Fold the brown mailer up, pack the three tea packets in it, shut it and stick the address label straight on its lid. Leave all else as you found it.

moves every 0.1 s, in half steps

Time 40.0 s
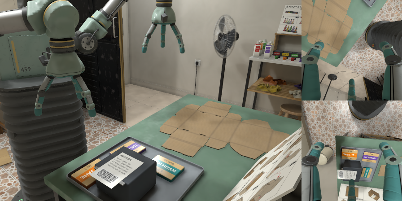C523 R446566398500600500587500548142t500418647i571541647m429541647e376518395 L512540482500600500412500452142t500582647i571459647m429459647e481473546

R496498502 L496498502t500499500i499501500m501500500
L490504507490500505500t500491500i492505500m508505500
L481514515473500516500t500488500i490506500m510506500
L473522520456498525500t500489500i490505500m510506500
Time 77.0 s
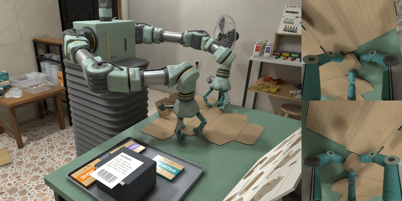C523 R536614447510599514559483579044t500469632i526515633m473515633e459556438 L578614505489598486559518579045t500530632i526485633m474485632e566545581

R507502514 L489502489
R511500519t500500501 L485502483
R511500519 L485502485
R507500514 L489500489t500501501
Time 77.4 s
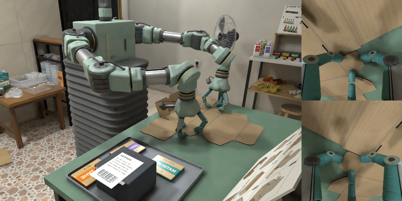C523 R537614449510599513559483579045t500469632i526515633m473515633e460556439 L577614503490599486559517579045t500531632i526485633m474485632e565545579

R505496510 L492496494
R503490508 L492492496
R503486508t500503501 L492486496t500498500
R503482508 L492482496500502500500t500497500
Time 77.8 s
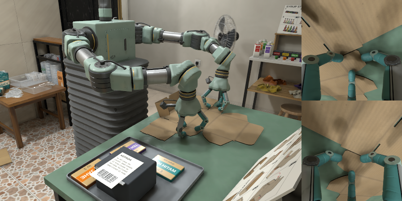C523 R538613450510599513559483579046t500467633i526515633m473515633e461556439 L577613503490599487559517579047t500533633i526485633m474485632e565545578

R503478510498500500500t500505499 L492478496502500498500t500496499
R503474512496500504500t500506498 L490476493504500496500t500495498
R505468516490500507500 L487470489511500491500t500494498
R511464523483500513500t500507497 L483464483517500487500t500493497
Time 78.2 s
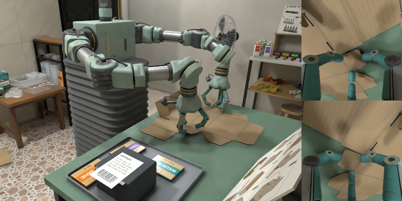C523 R538610450508599511559486579047t500466635i526515633m473515633e462553440 L576610502492599489559514580048t500535634i526485633m474485632e565542577

R516464529477500517500t500508496 L478462475523500483500t500492497
R522462537475500518500 L472462468525500482500t500491496
R525466542t500510495 L468466464517502489500
R527470544498500502500 L466472462502502498500t500490496
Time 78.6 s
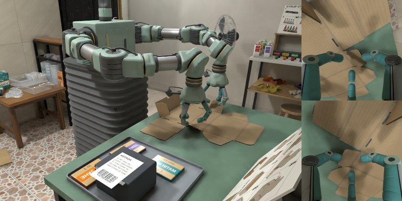C523 R540604453499600498560502580047t500466633i526515633m473515633e471546445 L574604499501600501559498580047t500534633i526485633m474485632e561535567

R525480542521498485500t500510496 L468482464479502517500t500490497
R522490537542500471500 L472490468462500530500t500491498
R518498531550500465500t500504501 L476500472452500537500t500495501e524546558
R518504529548500465500t500499504 L478504475454500535500t500500504
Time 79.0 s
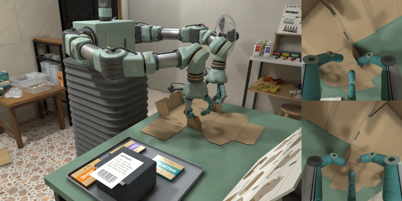C523 R545601459510599513559484579038t500479626i526515633m473515633e469548443 L570601493491599487559516579039t500521626i526485633m474485632e562537570

R520508533538500472500t500495506 L474510472462500528500t500505506
R524514538525500480500t500492507 L472514468473500520500t500509507
R526512540519500485500t500494504 L470514464479500515500t500507504
R524520540515500489500t500495503 L470520466485500511500t500505503
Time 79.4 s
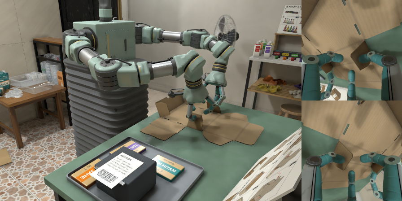C523 R548603464521594528556465575042t500473632i526515633m473515633e466555442 L566603489479594472556535575043t500527632i526485633m474485632e564543574

R520530533511500491500 L474530470490500507500t500504502
R516536527506500494500t500498501 L479536477
R511528517 L485528485496500502500t500502500
R505516510t500499500 Lt500501499
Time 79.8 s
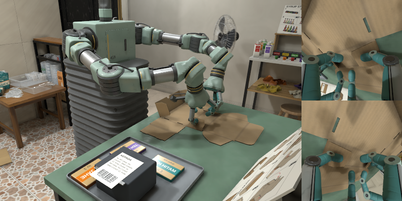C523 R552608469525591534554458573045t500469634i526515633m473515633e467560444 L562608484475591467555541573046t500532634i526485633m474485632e563548572

hold
Rt500500499 L496500500
Lt500499500
hold
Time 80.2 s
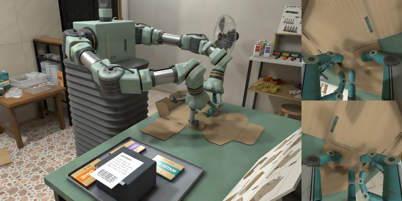C523 R552609470525591534554458573045t500469633i526515633m473515633e467561445 L562609483475591466555542573046t500532633i526485633m474485632e563549572

hold
R491480491498500502500 L505480512502500498500
R483462481496500504500 L513462523504500496500
R472452466492500505500t500500501 L524452536508500495500
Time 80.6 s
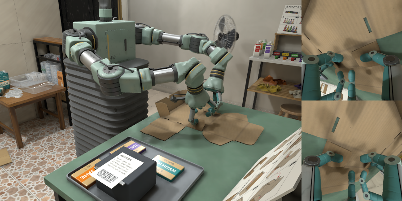C523 R552607469524591533555459573045t500469633i526515633m473515633e467560444 L563607484476591467555541573045t500531633i526485633m474485632e563548573

R465456458488500507500 L529456544512500493500
R459470451487500509500 L535470552513500491500
R459478447487500509500t500501499 L539478556513500491500
R461470455487500509500 L535472556511500491500t500500499
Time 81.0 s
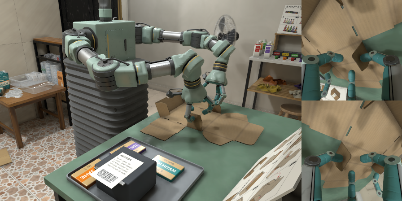C523 R547602462521594528556465575045t500469634i526515633m473515633e463554440 L567602490479594472556535575045t500531633i526485633m474485632e565542577

R465452476487496509500 L528460560510500493500
R468436524483488511500 L518462591510500493500
R469426576477478513500 L510472627510500493500
R471436614471472516500 L504498657512500493500e516478629
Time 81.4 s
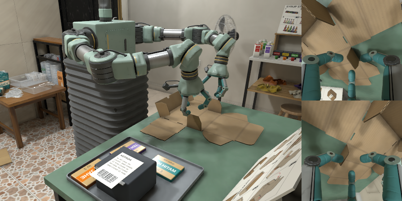C523 R541594461514597520554475580044t500470633i526515633m473515633e463547439 L572597504484596478558527577045t500531632i526485633m474485632e567538587

R472454631469470518500 L502520668513500491500e512494637
R472482631469470518500 L500548666512500493500e502512632
R473500619471472516500 L499562650510500493500
R477510583479480511500 L497554608508500495500
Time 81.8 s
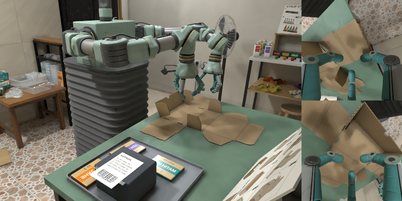C523 R537590481503600505542494591044t500470633i526515633m473515633e472537446 L573603530488598484559520579045t500531632i526485633m474485632e568538608

R485506545 L496530560
hold
R494500504500498502500
hold
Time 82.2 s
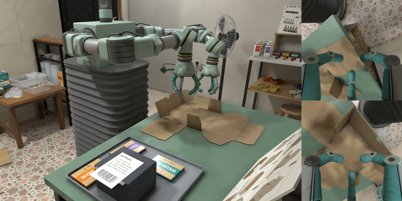C523 R535591487501600500537500593044t500470633i526515633m473515633e475535449 L573607537490598486559518579045t500531632i526485633m474485632e568540615

hold
R498520502t500498501i503502502m497502502 L498504502
R498542502t500494507i510506512m490506512 L496508500
R496562500t500487514i511506513m490506513 L496514498
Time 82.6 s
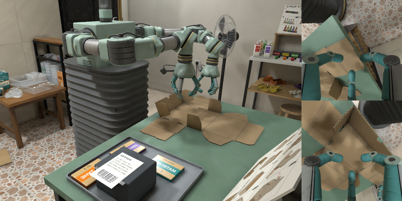C523 R535593487500600500537500593052t500467635i530517637m469518637e476537449 L573608537490598486559518579045t500531632i526485633m474485632e568540615

R496568500i508505509m493504509 L494516496
R496570498 L496516496
R496568500t500498501 L494516496
R498560500 L494516496
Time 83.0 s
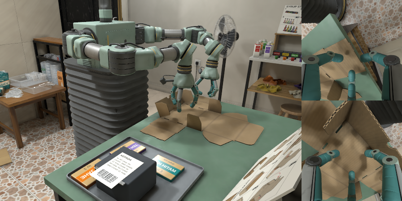C523 R535604487500600500537500593071t500457647i538522646m462522646e476545449 L573610537490598486559517579045t500531632i526485633m474485632e568542614

R498548500 L494516496
R498540500 L494516496
R496534500 L496516496
R496524500
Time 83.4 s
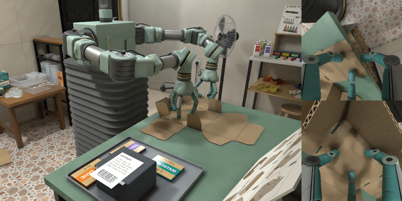C523 R535611487500600500537500593071t500456646i539522646m462522646e475550449 L572613536490598486559518579045t500531632i526485633m474485632e568543613

Ri499500501m499501501 L494506496
L491502487
L485500481
L487498481
